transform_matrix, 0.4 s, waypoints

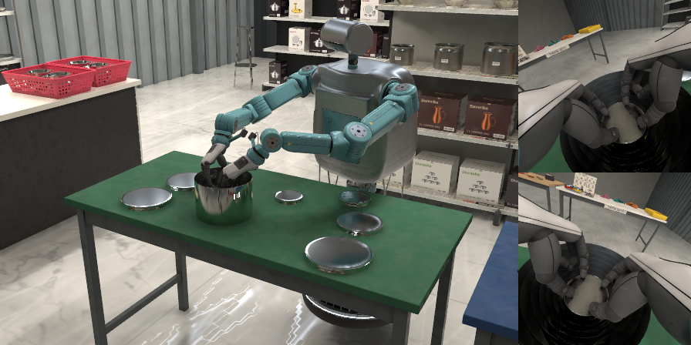R 725 -4 100, 1 41 -91, 100 0 1, 21, tips 16 23 124, 16 72 125, 6 44 74. L 726 48 100, 1 -42 -91, -100 0 -1, 16, tips 16 -26 123, 16 -70 125, 6 -43 74. Base. Camera 1690 1415 803, -58 -73 -36, -78 63 -1
right matrix: -0.002 1.000 0.006 0.725 0.911 -0.001 0.412 -0.004 0.412 0.007 -0.911 0.100; gripper: 0.021; thumb: 0.016 0.023 0.124; index: 0.016 0.072 0.125; middle: 0.006 0.044 0.074
left matrix: -0.009 -1.000 0.009 0.726 -0.910 0.005 -0.416 0.048 0.415 -0.012 -0.910 0.100; gripper: 0.016; thumb: 0.016 -0.026 0.123; index: 0.016 -0.070 0.125; middle: 0.006 -0.043 0.074
base: 0.000 0.000 0.000

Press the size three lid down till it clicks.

right matrix: -0.007 1.000 -0.001 0.727 0.918 0.006 0.395 -0.009 0.395 0.002 -0.918 0.113; gripper: 0.016; thumb: 0.016 0.026 0.124; index: 0.015 0.068 0.125; middle: 0.006 0.044 0.070
left matrix: 0.004 -1.000 0.003 0.727 -0.913 -0.005 -0.409 0.053 0.409 -0.001 -0.913 0.114; gripper: 0.033; thumb: 0.014 -0.013 0.125; index: 0.014 -0.079 0.125; middle: 0.006 -0.044 0.075
base: 0.000 0.001 0.001
